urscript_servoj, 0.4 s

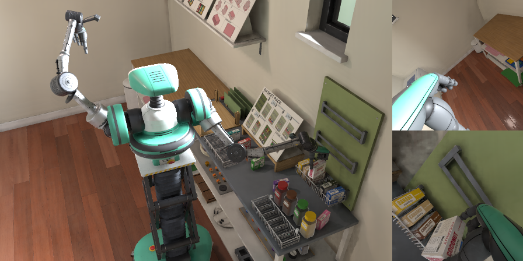R joints -48 17 116 74 51 -70 -36, -308 -743 259, -19 -8 -98, 26 -97 3, 57, tips 15 -1 125, 15 96 126, 7 45 62, -10 42 56, -22 42 51. L joints -6 141 48 75 125 -92 23, 393 268 793, 0 0 -100, -100 0 0, 96, tips 15 12 123, 21 -106 124, 4 -106 125, -13 -107 122, -28 -104 102. Torso joints 436. Base. Camera -1457 252 1543, 77 -23 -60, -32 -95 -4
servoj([-0.8449, 0.2943, 2.0169, 1.2973, 0.8837, -1.2157, -0.6300]) # right
rq_move(104) # right
set_thumb([0.015, -0.001, 0.125]) # right
set_index([0.015, 0.096, 0.126]) # right
set_middle([0.007, 0.045, 0.062]) # right
set_ring([-0.010, 0.042, 0.056]) # right
set_little([-0.022, 0.042, 0.051]) # right
servoj([-0.1081, 2.4631, 0.8329, 1.3010, 2.1885, -1.6038, 0.3999]) # left
rq_move(0) # left
set_thumb([0.015, 0.012, 0.123]) # left
set_index([0.021, -0.106, 0.124]) # left
set_middle([0.004, -0.106, 0.125]) # left
set_ring([-0.013, -0.107, 0.122]) # left
set_little([-0.028, -0.104, 0.102]) # left
set_torso([0.436])
set_base([0.000, 0.000, 0.0000])

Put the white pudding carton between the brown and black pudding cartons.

servoj([-0.8271, 0.3612, 1.9775, 1.1671, 0.7313, -1.0997, -0.4658]) # right
rq_move(144) # right
set_thumb([0.015, 0.016, 0.126]) # right
set_index([0.015, 0.080, 0.128]) # right
set_middle([0.007, 0.044, 0.063]) # right
set_ring([-0.011, 0.042, 0.056]) # right
servoj([-0.1079, 2.4620, 0.8324, 1.3011, 2.1878, -1.6038, 0.3989]) # left
